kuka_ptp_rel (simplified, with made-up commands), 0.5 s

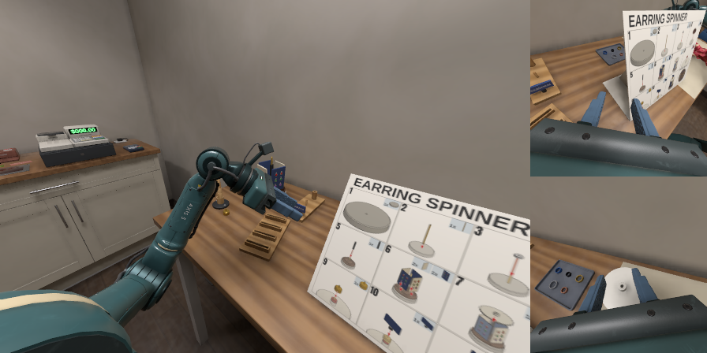R joints 81 63 -76 78 -91 40 -5, 662 -394 985, 78 24 -58, 30 -96 0, 46. L joints 42 32 -8 118 -101 92 -10, 468 144 1050, 40 -72 -56, -87 -49 1, 45. Torso joints 328. Base. Head 26 24. Camera 112 41 1292, 82 41 -40, 44 -90 0

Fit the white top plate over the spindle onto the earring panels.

R: PTP_REL {A1 -8.85, A2 -3.26, A3 5.48, A4 -9.74, A5 18.97, A6 1.20, A7 -29.69}
